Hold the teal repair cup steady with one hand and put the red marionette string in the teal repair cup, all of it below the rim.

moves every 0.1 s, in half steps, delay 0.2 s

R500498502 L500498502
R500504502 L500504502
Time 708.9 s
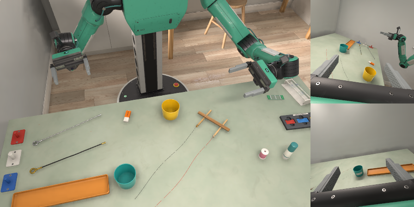C550 R419661415532507406405506468110e375727522 L574670415405507469469486594110e617705516

R500516502e500518498 L500518502e498518498
R500532502e501536496 L500534502e498536498
R500546502e502546500 L500546502e498544500
R500550502e505546507 L500548502e498544500
R502542502e502542502 L501540504e498540500
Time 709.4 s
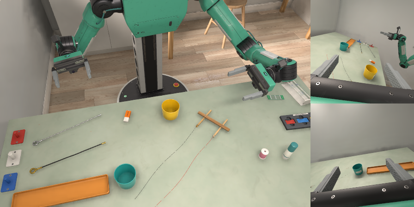C550 R419666415532507406405506468110e375731522 L574676415405507469469486594110e617709516

R502536502e500538498 L501536504e498538498
R500534502e501538496 L500534502e498536498
R500528502e498536491 L500528500e501534494
R500514502e493524484 L500514502e501524494
hold
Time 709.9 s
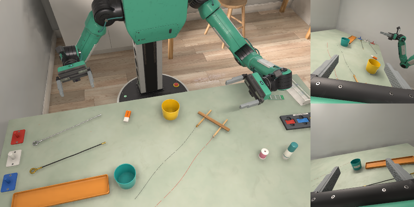C550 R419678415532507406405506468110e376742524 L574688415405507469469486594110e617721516

R499498504
hold
hold
R507504487502494502500 L491504492503496495495
R515510468503486507500 L483506484505492487485
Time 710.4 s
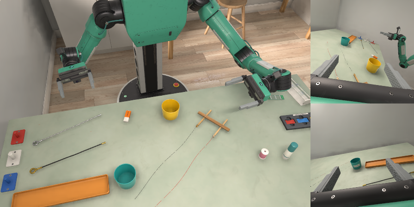C550 R419679416533507406406506468110e375745522 L574689415405507469469486594110e617724516

R522518449504478509500 L472510476508488479500
R529522438506472511500 L464512468511486474490
R530524433507470514500 L462514466512484472500
R530526431507468514500 L464514466512482470490
R530524431508468512500 L466514467514482470500
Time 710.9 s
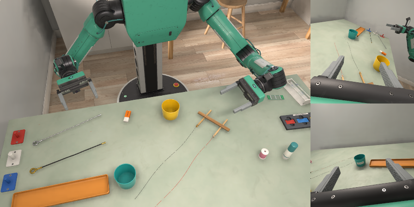C550 R425684403549514414413501451110e367738515 L567691408411526462457485589085e618720513

R528524432508468512500 L466512467514484470490
R528524432507468514500 L466514469512484470500
R528524432505470513500 L466514469512482472490
R530524433505470513500 L467514469512482472500
R530524433507468514500e554484405 L470514467512484470490
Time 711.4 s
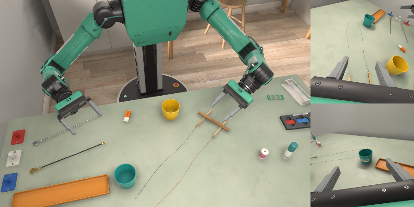C550 R433691382570527434432496427110e360721495 L557696398430554454440489579056e619709504

R530522433507468514500e564484403 L469516469512484470500
R530524433507468514500e570476404 L469518469512482470490
R530526435507468514500 L471520470512482470500
R531526437507470514500 L473522470512484472500
R535530440505470513500 L475528473512484472500
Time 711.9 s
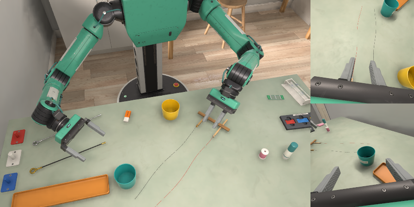C550 R441699363582541460458495409110e374715470 L547701388456576453426499567035e611698492

R536534442505470515500 L479530473512482470500
R537542450507472516500 L484534476512484472500
R537544460505474513500 L491536482511484474500
R533540478504478511500 L498534489509486477500
R526532495504484509500 L503524496506490483500
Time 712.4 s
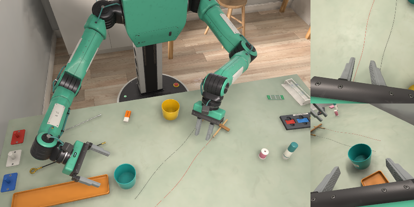C550 R451710347584553489488498401110e397700447 L541711380486590459418512556035e598688480

R515518505503492507500 L502512500504496491500
hold
L499498504
hold
hold
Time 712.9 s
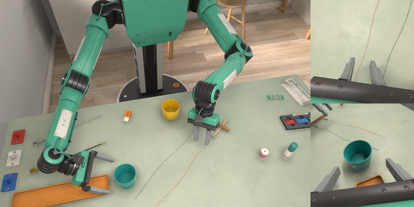C550 R456716345582557499498500400110e410690439 L541715379498593462416519551035e591686476

hold
hold
R502496509 L503496505
hold
hold
R503494505
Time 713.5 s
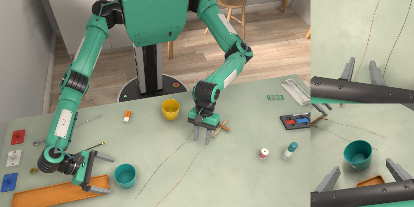C550 R456716345582557498498500400110e410691440 L542715379498593462416519551035e591686476

hold
R503498505 L500500502
R511502506 L498506500508500500500
R523506509 L499514496516500499496
R536514511 L500522492525500499500
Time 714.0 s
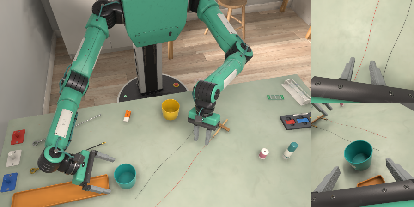C550 R456716345582557498498500400110e409691440 L541716379498593463416518552035e591686476

R544520513 L498530489531500500497
R547526509 L496532489533500500500
R544526507 L498528491529500500500
R538520506 L499528496518500500500
R526512503500500500480 L500526500508500500500
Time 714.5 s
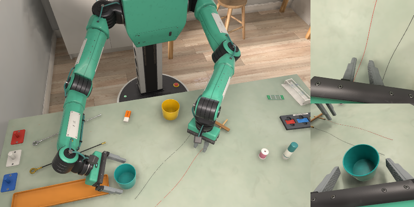C550 R467722347582557498498500400110e412697441 L540724375497599490417504555028e575680470

R515504505 L502520502502500498500
R505498505498500500467 L501512504
L501510504
L501512504
R502500502
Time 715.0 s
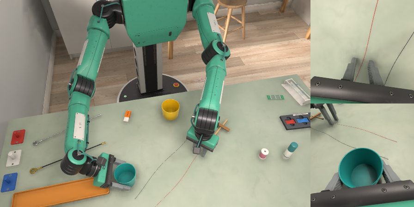C550 R471725347582557498498500400077e414699441 L540730375498600496417500555028e562677468

R502500502500500500493 L501504504
R502500502500500500504
hold
hold
hold
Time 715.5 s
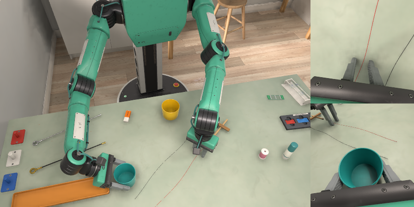C550 R471725347582557498498500400076e415698441 L540731374498600496417500555028e562677468

hold
L501504504500500500472
hold
hold
hold
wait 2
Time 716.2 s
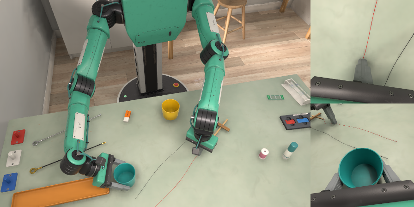C550 R471725347582557498498500400076e415698441 L539731375498600496417500555000e561677468

L510498510
L518488520498500500500
L528472532493500505500
L536454542488500508500
L541442549485500511500e609530536
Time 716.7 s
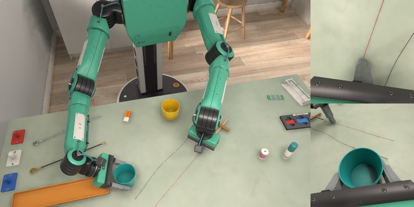C550 R471725347582557498498500400076e415698441 L542730377498600495417501555000e567679469

R501500504 L537428548483500513500e596520538
L532416543481500514500e581510535
L520402531481500514500
L506398520481500514500
L493396507481500514500
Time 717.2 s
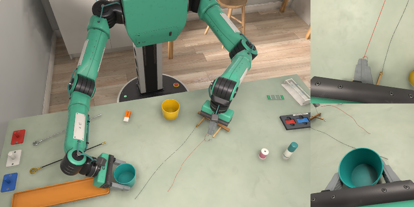C550 R471725347582557498498500400076e415698441 L552711388487597478416501555000e597686479

L484396499481500514500
L479398492481500514500
R501500504 L478400489481500514500
L477402491479500514500
L475400491479500514500e489476492
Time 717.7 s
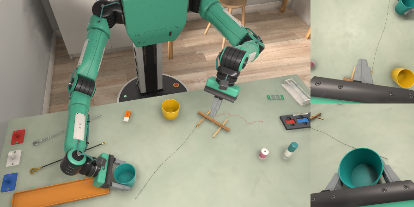C550 R471725347582557498498500400076e415698441 L549682388475588461416500554000e603679481

L472402488479500514500e480474486
L464406485479500512500e475474485
L457412481479500512500e471474484
L450416476479500514500
L440422472479500514500
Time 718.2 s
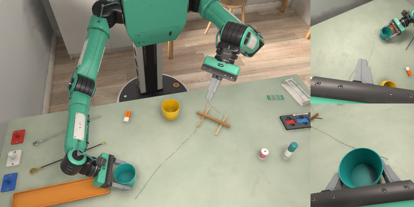C550 R471725347582557498498500400076e415698441 L540656384464575444416501554000e600671478

L433432468479500514500
L426444465479500514500
L420456463479498514500
L414468460479498514500
L411478457477500514500
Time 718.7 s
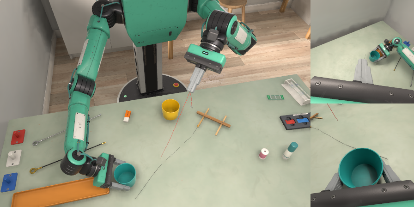C550 R471725347582557498498500400076e415698441 L522637375456558431416500554000e588664473

L411488457477500514500
L412496460479500514500
L412500460479500514500e425520487
L416500461479498512500
L424500464482498511500
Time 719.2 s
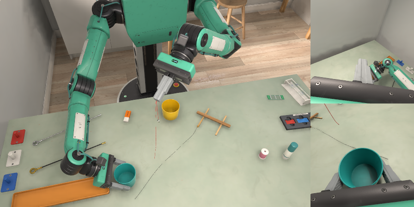C550 R471725347582557498498500400076e415698441 L497633362450537422416500554000e572664468

L435498469484500511500
L442500472484500511500
L449500478486500507500
Re508496500 L458502483493500505500e457482501
L466500485495498503500e467470503
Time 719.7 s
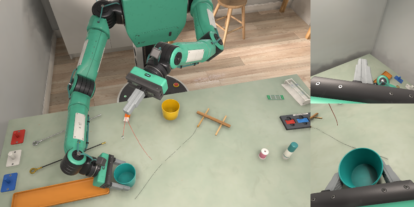C550 R471725347582557498498500400076e415699441 L477634352447519417416500554000e553666467

L476498489e465476503
L485498495e469488504
Le482494500
L502498502
hold
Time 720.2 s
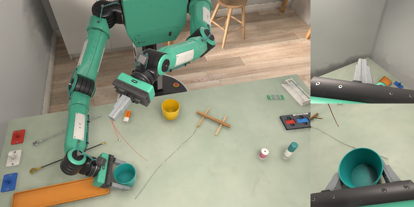C550 R471725347582557498498500400076e415699441 L469634348447516416415500553000e544661467

hold
hold
hold
hold
hold
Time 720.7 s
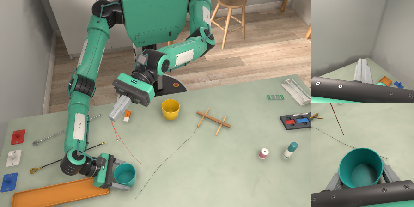C550 R471725347582557498498500400076e415699441 L469634348447516416415500553000e544660467

hold
hold
hold
hold
hold
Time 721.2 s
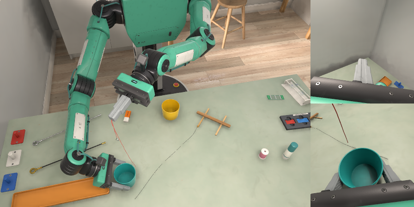C550 R471725347582557498498500400076e415699441 L469634348447516416415500553000e544660467

hold
hold
hold
hold
hold
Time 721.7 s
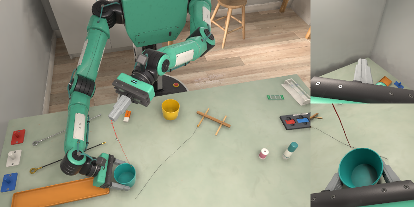C550 R471725347582557498498500400076e415699441 L469634348447516416415500553000e544660467

hold
hold
hold
hold
hold
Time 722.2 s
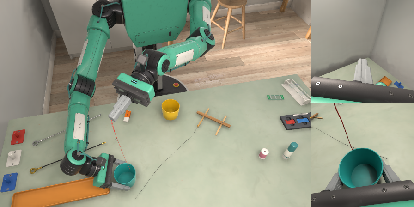C550 R471725347582557498498500400076e415699441 L469634348447516416415500553000e544660467

hold
hold
hold
hold
hold
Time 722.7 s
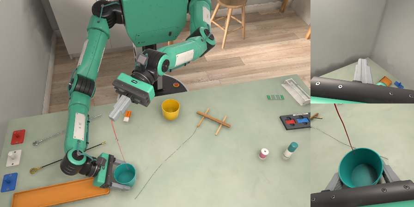C550 R471725347582557498498500400076e415699441 L469634348447516416415500553000e544660467

hold
hold
hold
hold
hold
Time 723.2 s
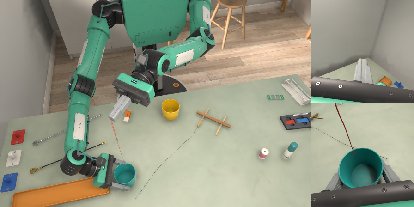C550 R471725347582557498498500400076e415699441 L469634348447516416415500553000e544660467

hold
hold
hold
hold
hold
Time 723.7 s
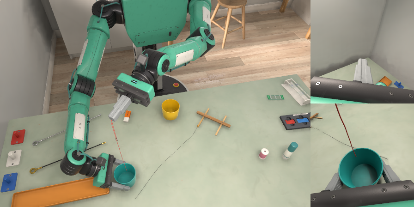C550 R471725347582557498498500400076e415699441 L469634348447516416415500553000e544660467

hold
hold
hold
hold
hold
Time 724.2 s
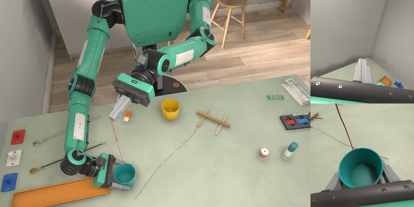C550 R471725347582557498498500400076e415699441 L469634348447516416415500553000e544660467

hold
hold
hold
hold
hold
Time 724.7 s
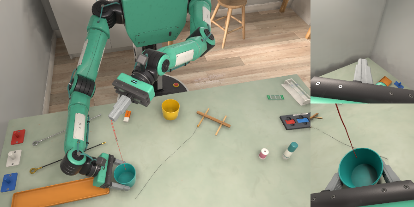C550 R471725347582557498498500400076e415699441 L469634348447516416415500553000e544660467

hold
hold
hold
hold
hold
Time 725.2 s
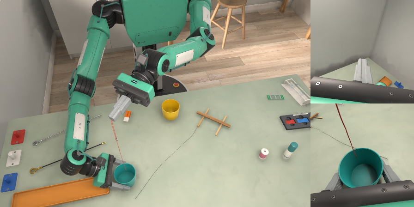C550 R471725347582557498498500400076e415699441 L469634348447516416415500553000e544660467

hold
hold
hold
hold
hold
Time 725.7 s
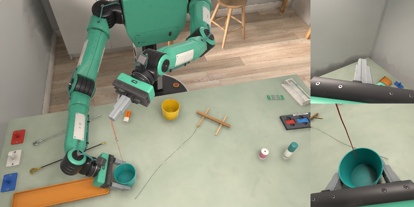C550 R471725347582557498498500400076e415699441 L469634348447516416415500553000e544660467

hold
hold
hold
hold
hold
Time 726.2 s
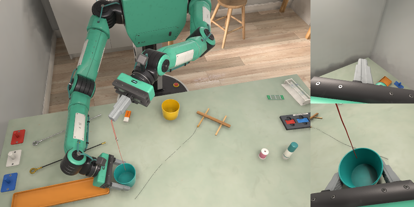C550 R471725347582557498498500400076e415699441 L469634348447516416415500553000e544660467

hold
hold
hold
hold
hold
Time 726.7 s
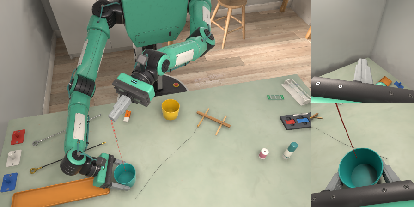C550 R471725347582557498498500400076e415699441 L469634348447516416415500553000e544660467

hold
hold
hold
hold
hold
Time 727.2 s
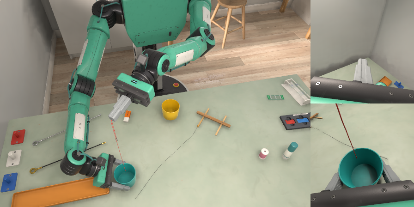C550 R471725347582557498498500400076e415699441 L469634348447516416415500553000e544660467

hold
hold
hold
hold
hold
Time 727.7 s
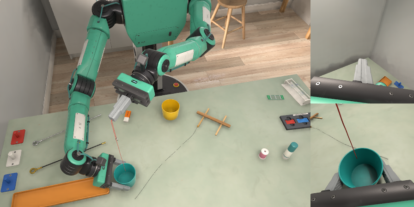C550 R471725347582557498498500400076e415699441 L469634348447516416415500553000e544660467

hold
hold
hold
hold
hold
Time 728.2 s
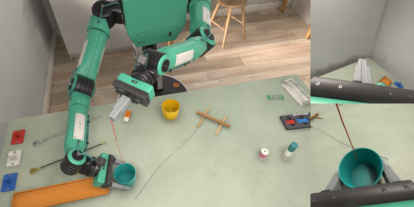C550 R471725347582557498498500400076e415699441 L469634348447516416415500553000e544660467

hold
hold
hold
hold
L501514504
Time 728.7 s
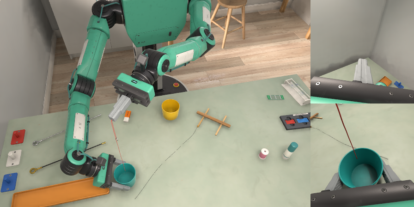C550 R471725347582557498498500400076e415699441 L469634348447516416415500553000e544660467

L499530504502500498500
L500548502505500497500
L498558502507500497500
L500564502507500497500
L501566504507500495500
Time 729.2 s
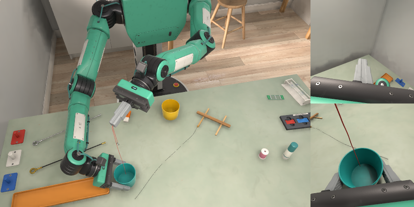C550 R471725347582557498498500400076e415699441 L468643348448519417415500553000e544664467

L503566505507500495500
L501564504505502495500
L501564504505502495500
L502564502507500497500
L502566502507500497500
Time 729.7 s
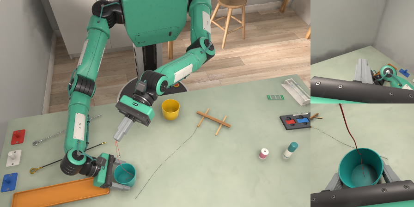C550 R471725347582557498498500400076e415699441 L468661348448526418416501554000e546673467

L502564502507500495500
L502564502507500495500
L499564504507500497500
L502566502507500497500
L504564503505500495500
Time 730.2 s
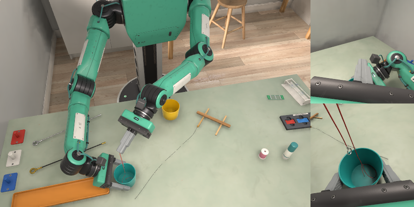C550 R471725347582557498498500400076e415699441 L468680347449533420416500554000e545680468

L502564502505500495500
L502564502507500495500
L501562504507500497500
L503564507507500497500
L503560505505500495500
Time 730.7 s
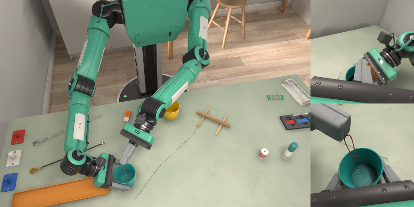C550 R471725347582557498498500400076e415699441 L468699347451540423416500554000e542685470

L501554504505500495500
L501540504
L503524505502498498500
L503510505
hold
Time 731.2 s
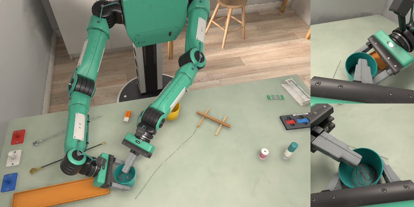C550 R471725347582557498498500400076e415699441 L468714347452545425416500554000e538689471

hold
L503496507
hold
hold
hold
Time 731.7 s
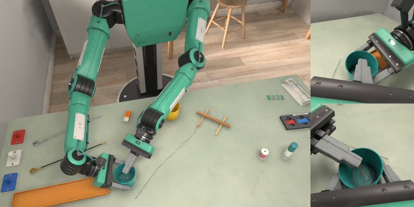C550 R471725347582557498498500400076e415699441 L468715347453546424415500553000e538690471

hold
hold
L503496507
hold
hold
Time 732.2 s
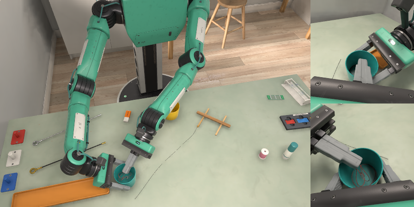C550 R471725347582557498498500400076e415699441 L468715347453546425415500553000e538690471

hold
L501498506500502500514
hold
hold
hold
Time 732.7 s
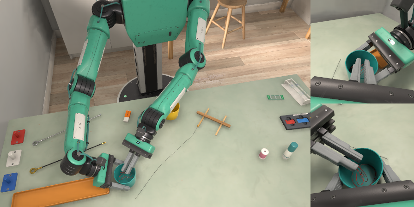C550 R471725347582557498498500400076e415699441 L468715347452546425416500554014e538690471

hold
hold
hold
hold
hold
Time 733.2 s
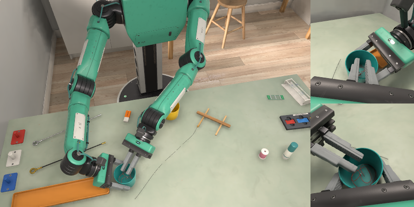C550 R471725347582557498498500400076e415699441 L468715347452546425416500554014e538690471

hold
hold
hold
hold
L507482514
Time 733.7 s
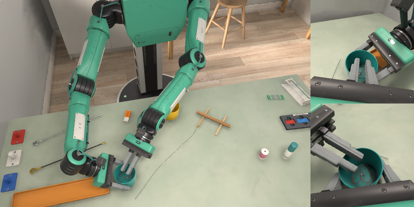C550 R471725347582557498498500400076e415699441 L468715347452546425416500554014e538690471

L513466525500498500508
L527452540504498499500
R501500504500500502534 L534444554509498498533e569512500
L543446568516494493500e566506499
R501500504500500500500 L548456575523492486531
